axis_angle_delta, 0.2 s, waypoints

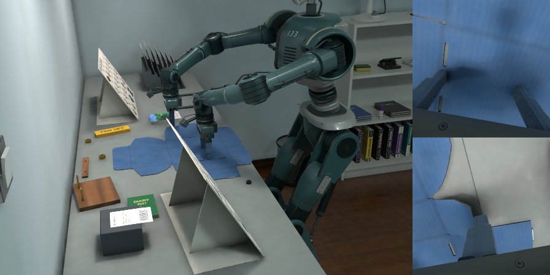R 554 -184 46, 1 1 -100, 0 -100 -1, 0. L 456 61 15, 0 0 -100, 0 -100 0, 99. Base. Camera 750 1673 786, -17 -90 -40, -98 20 -4

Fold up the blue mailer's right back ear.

right position: 0.1 1.5 1.5; rotation: 0.85 0.43 0.30 0.7
left position: 0.0 0.0 -1.4; rotation: 0.83 0.56 0.04 0.4; gripper: 10.0
base: 0.0 0.0 0.0
